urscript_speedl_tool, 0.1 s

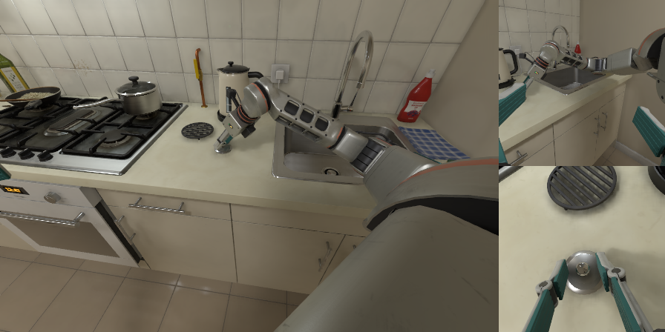R -97 398 629, -49 78 39, 62 0 78, 41. L -285 188 141, 83 7 55, 53 18 -83, 144. Camera 1331, 0 63 78, 100 0 0

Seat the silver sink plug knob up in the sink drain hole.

speedl(in_tool([0.000, 0.000, 0.000, 0.00, 0.00, 0.00]), a=5) # right
rq_move(253) # right
speedl(in_tool([0.000, 0.000, 0.000, 0.00, 0.00, 0.00]), a=5) # left
rq_move(0) # left
